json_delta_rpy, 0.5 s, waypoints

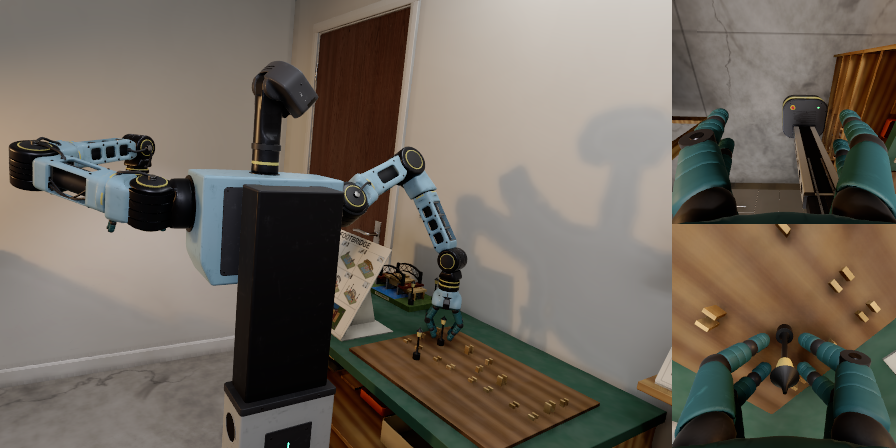R -10 -564 41, -1 0 -100, 72 70 0, 29, tips 19 -22 131, 19 23 131, -19 23 131, -19 -23 131. L 449 208 280, 0 0 -100, 0 -100 0, 112, tips 19 66 131, 19 -66 131, -19 -66 131, -19 66 131. Base. Camera -912 398 567, 84 -52 -18, -51 -85 9

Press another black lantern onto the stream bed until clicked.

{"right": {"position": {"x": -0.1, "y": 0.1, "z": -1.9}, "rotation": {"roll": -0.2, "pitch": 0.0, "yaw": 0.0}, "thumb": {"thumb_x": 0.0, "thumb_y": -0.8, "thumb_z": 0.7}, "index": {"index_x": 0.0, "index_y": 0.1, "index_z": -0.1}, "ring": {"ring_x": 0.0, "ring_y": -0.4, "ring_z": 0.1}}, "left": {"position": {"x": 0.1, "y": 0.2, "z": -0.1}}, "base": {"forward": 0.3, "left": 0.0, "turn_left": 0.0}}
